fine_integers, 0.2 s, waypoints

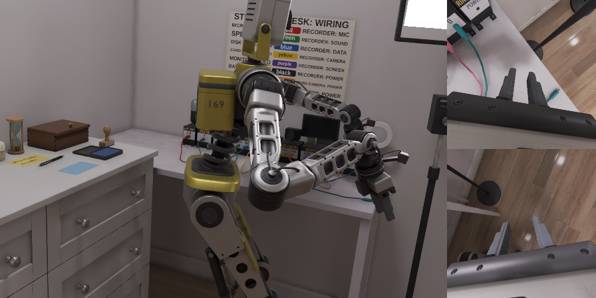R 383 -320 880, 46 8 -89, 17 -99 0, 41. L 510 248 843, 41 10 -91, 25 -97 0, 22. Base. Camera -117 -1500 1346, 5 96 -26, 100 -4 8
38316,-32044,88048,-29978,-2509,-7361,4053,51047,24806,84278,-29947,-3752,-6622,2153,0,0,0

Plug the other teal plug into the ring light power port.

38332,-32062,88069,-29977,-2510,-7364,4053,50776,22234,83978,-30470,-1405,-6735,2153,1,1,4
